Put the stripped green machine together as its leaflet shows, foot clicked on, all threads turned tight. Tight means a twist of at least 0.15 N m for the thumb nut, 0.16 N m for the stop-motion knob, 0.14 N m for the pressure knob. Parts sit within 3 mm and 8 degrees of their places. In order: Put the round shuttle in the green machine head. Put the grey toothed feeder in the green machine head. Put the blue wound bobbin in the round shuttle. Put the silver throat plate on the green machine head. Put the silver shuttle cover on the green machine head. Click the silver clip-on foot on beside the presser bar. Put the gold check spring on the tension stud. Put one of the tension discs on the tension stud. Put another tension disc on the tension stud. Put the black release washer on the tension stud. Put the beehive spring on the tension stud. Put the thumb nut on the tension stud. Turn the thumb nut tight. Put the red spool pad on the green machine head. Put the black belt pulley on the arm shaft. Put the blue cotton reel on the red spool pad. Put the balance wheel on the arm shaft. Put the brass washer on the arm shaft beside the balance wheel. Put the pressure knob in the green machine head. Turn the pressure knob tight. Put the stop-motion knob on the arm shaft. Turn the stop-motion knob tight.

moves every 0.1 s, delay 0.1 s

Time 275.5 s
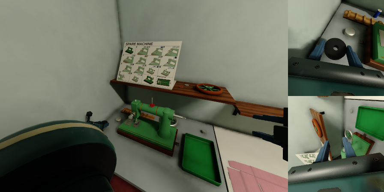C527 R583555306515552584492586449036e615573216 L426627386518551584597503477058e409603264 E544527

L517457505515513503500e480477503
L519456506514513503500
L521455507514512503500e490489510
L524453508514512502500e495494513
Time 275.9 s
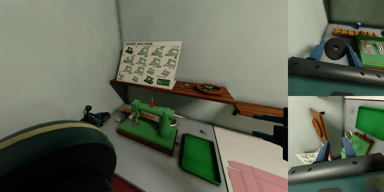C527 R583555306515552584492586449036e615573216 L433607388533532589590516460058e400593265 E544527

L526452508514513501500e495494517
L528451508514513501500
L530451509514513500500
L531452509514513499500
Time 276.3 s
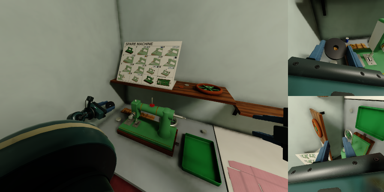C527 R583555306515552584492586449036e615573216 L444587391549516586581528449058e398591272 E544527

L533453508514513497500
L534455507514512496500
L538456507514511494500
L540459506513510493500
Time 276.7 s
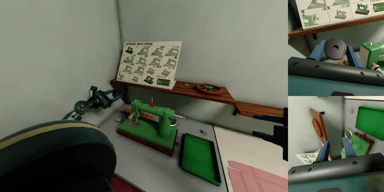C527 R583555306515552584492586449036e615573216 L458567395564497577572536441058e402594285 E544527

L543462503513508492500
L544466500512506491500e518506528
L547469497511504490500e517505525
L548474494510502491500e517504523
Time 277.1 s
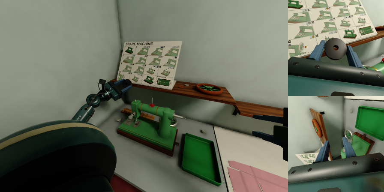C527 R583555306515552584492586449036e615573216 L475551397571476566569540440058e410598298 E544527

L548479491510499491500e513500521
L549482487511497492500e500483522
L548488482510494494500e488466528
L546492477510493495500e494466531
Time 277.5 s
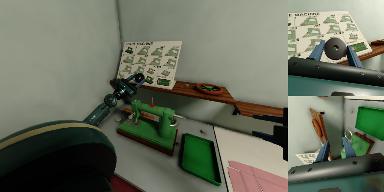C527 R583555306515552584492586449036e614573216 L496542394566458562575539447058e414596308 E544527

L543499476507490498500
L541500472507488499500
L539504471506485502500
L540507470505483504500
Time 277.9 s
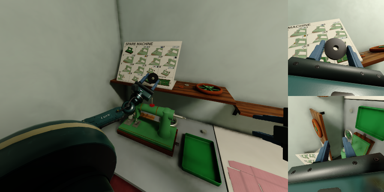C527 R583555306515552584492586449036e614573216 L514540384555448565583542463058e416586321 E544527

L539510472504483506500
L537512475504483506500
L533514479504483507500
L532516480503483507500
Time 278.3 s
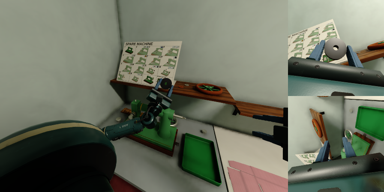C527 R583555306515552584492586449036e614573216 L529544373543447573586548484058e437599325 E544527

L530518481503483507500
L529519482503483507500
L527520484502483507500
L525521485502483507500
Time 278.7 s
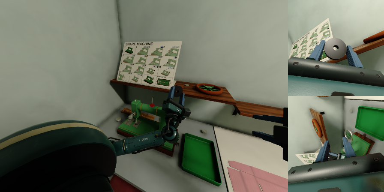C527 R583555306515552584492586449036e614573216 L542552365529447580582557508058e459609319 E544527

L523522485502483507500
L522523485502482507500
L520524487502483506500
L518525488502483506500
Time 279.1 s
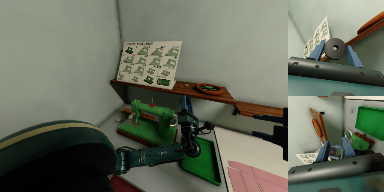C527 R583555306515552584492586449036e614573216 L554562358510447584569565533058e476613311 E544527

L515526489502482506500
L513527489501482506500
L511527491501482505500
L508528492501482505500
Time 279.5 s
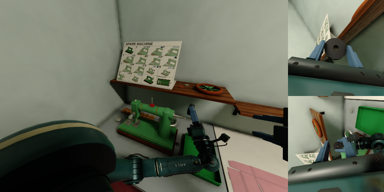C527 R583555306515552584492586449036e614573216 L560573353493444583552569551058e490613303 E544527

L504526495501483504500
L501522497501485503500
L495515501501489502500
L489508505500494501500
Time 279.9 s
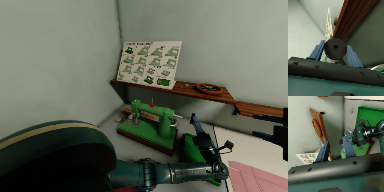C527 R583555306515552584492586449036e614573216 L562584350476442578533570563058e501609298 E544527

L490503505
L495500502
hold
hold
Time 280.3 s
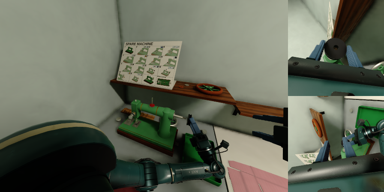C527 R583555306515552584492586449036e615573215 L559586351472442576529570565058e501610298 E544527

hold
L499500501500499500500
L497500502
L496500503e498502496
L495500503e497504494
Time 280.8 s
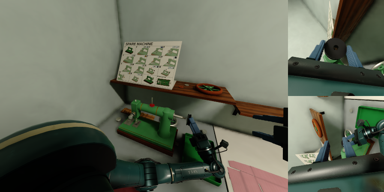C527 R583555306515552584492586449036e614573216 L559586352471442576529570565058e501610298 E544527

L495499502e496504497
L495499503
L494499503
L494500503
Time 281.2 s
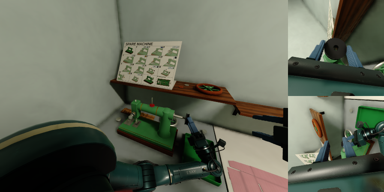C527 R583555306515552584492586449036e614573215 L557587353472442576529570565058e499611297 E544527

L495499502
L495499502
L495499502
L495500503
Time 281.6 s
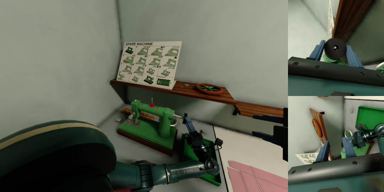C527 R583555306515552584492586449036e614573215 L555587354472442576529570565058e496612297 E544527

L495500503
L494500503500499500500
L492500504
L490500505
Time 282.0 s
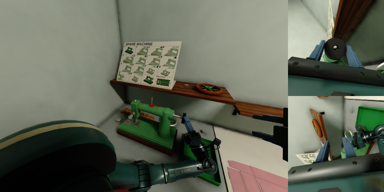C527 R583555306515552584492586449036e614573216 L553587354473441576529570565058e495613298 E544527

L500500501500500500500
hold
hold
hold
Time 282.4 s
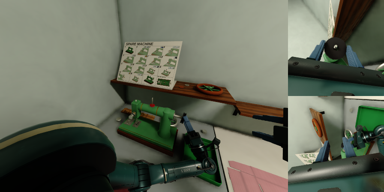C527 R583555306515552584492586449036e615573216 L553586354472441576529570565058e495613298 E544527

hold
hold
L502500500499498499500
L503500499
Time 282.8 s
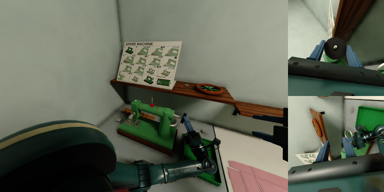C527 R583555306515552584492586449036e615573216 L553586354472441576529570565058e495613298 E544527

L503500499500499499500
hold
L500498500
hold
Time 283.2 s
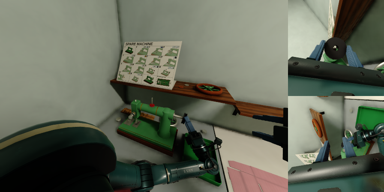C527 R583555306515552584492586449036e614573216 L554587354470442576528570565058e497612297 E544527

hold
hold
hold
hold
L500499499
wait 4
L499499501
L497499501
L496500502
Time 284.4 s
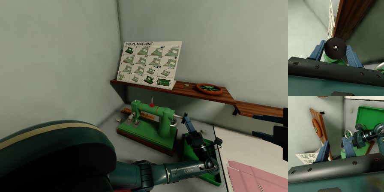C527 R583555306515552584492586449036e614573215 L554586354470442576528570565058e497612297 E544527

L494500503
L494500503
L494500502
L495500502
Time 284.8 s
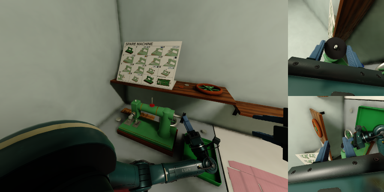C527 R583555306515552584492586449036e614573215 L552586355470442576528570565058e495613298 E544527

L495500503
L494500503
L493500503
L491500504
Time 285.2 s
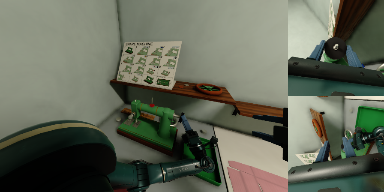C527 R583555306515552584492586449036e614573216 L550586356470442576528570565058e493614298 E544527

L499499500500500500500
L502500499500500500500
hold
hold
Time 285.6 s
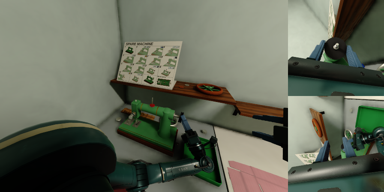C527 R583555306515552584492586449036e615573215 L550586356470442576529570565058e493614298 E544527

hold
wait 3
L499500500
L497500501
L495500502
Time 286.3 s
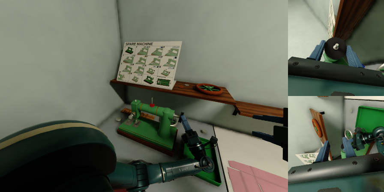C527 R583555306515552584492586449036e614573216 L550586356471442576529570565058e493614298 E544527

L494500503
L492500504500499500500
L490500504
L493500502
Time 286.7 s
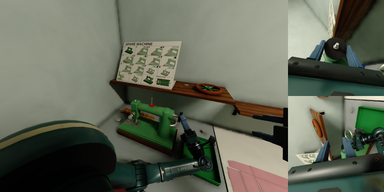C527 R583555306515552584492586449036e614573216 L549586356471442576529570565058e491614299 E544527

L495500502
L495500502
L495500502
L495500502
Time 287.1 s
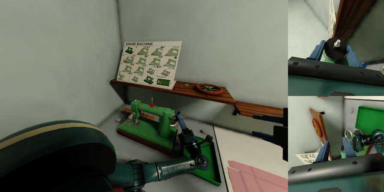C527 R583555306515552584492586449036e614573216 L546586358470442576528570565058e489615299 E544527

L495500502
L495500502
hold
L498500500
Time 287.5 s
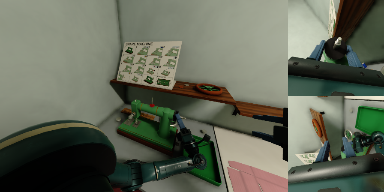C527 R583555306515552584492586449036e614573216 L544586358471441576528570565058e487616300 E544527

hold
hold
L500499500500500500500
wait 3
L499500500500500500510
L499500500500500500508
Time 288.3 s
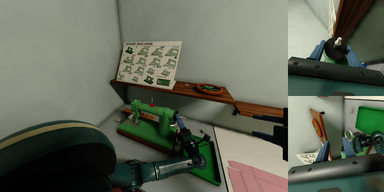C527 R583555306515552584492586449036e614573216 L544586358471442576528570565058e487616300 E544527

hold
hold
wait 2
L508506490
L517511481500501500500
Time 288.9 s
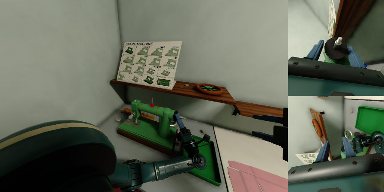C527 R583555306515552584492586449036e615573216 L544586359471442576528570565066e487616300 E544527

L525505479502507498500
L527495484503512496500
L523488487504516495500
L516484486504517493500
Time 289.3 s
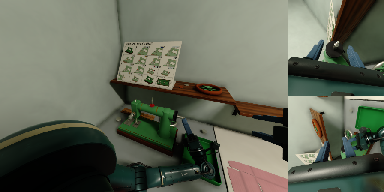C527 R583555306515552584492586449036e614573216 L551588352475441577534569564066e492615296 E544527

L504483482504517492500
L493482479505517491500
L480483475505517491500
L470484472504516491500
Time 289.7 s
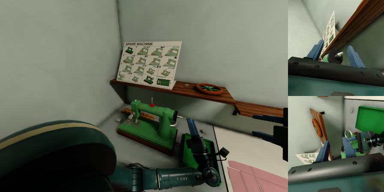C527 R583555306515552584492586449036e614573216 L555581344489438578559559556066e487617297 E544527

L464487472503513491500
L464490474503510491500e463505502
L469493478504507493500
L477495484504505494500
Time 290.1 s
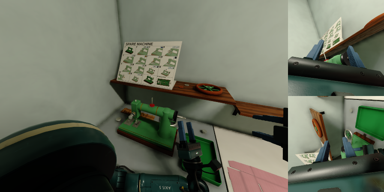C527 R583555306515552584492586449036e615573216 L542575332497435576576548544066e470621297 E544527

L487497491
hold
hold
hold
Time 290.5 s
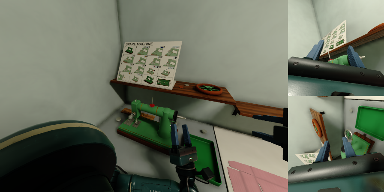C527 R583555306515552584492586449036e615573216 L536574327497433574580543542066e464621297 E544527

hold
hold
B500503504
B501509513
B502517522
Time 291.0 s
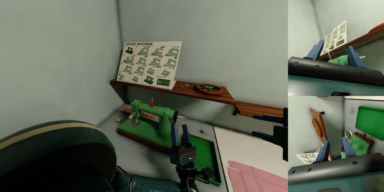C527 R583555306515552584492586449036e614573216 L536574328497433574580542542066e464621297 E544527

B502523530
B502528537
B502531542
B502534545
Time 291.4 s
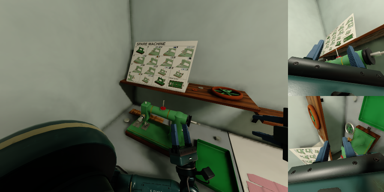C527 R583555306515552584492586449036e614573216 L536574328497433574580542542066e464621297 E544527

B502535546
B502535546
B502532543
B502529539
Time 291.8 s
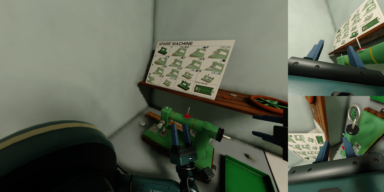C527 R583555306515552584492586449036e615573215 L536574328497433574580542542066e464621297 E544527

B502525534
B502519526
B501513517
B500506508
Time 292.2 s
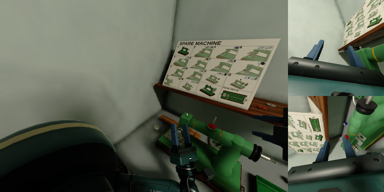C527 R583555306515552584492586449036e615573215 L536574327497433574580542542066e464621297 E544527

hold
hold
hold
hold
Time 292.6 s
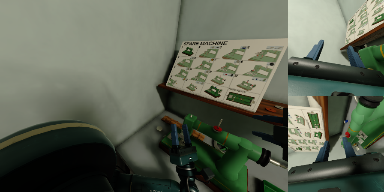C527 R583555306515552584492586449036e614573216 L536574328497433574580542542066e464621297 E544527

hold
E486503
E458509
E424516
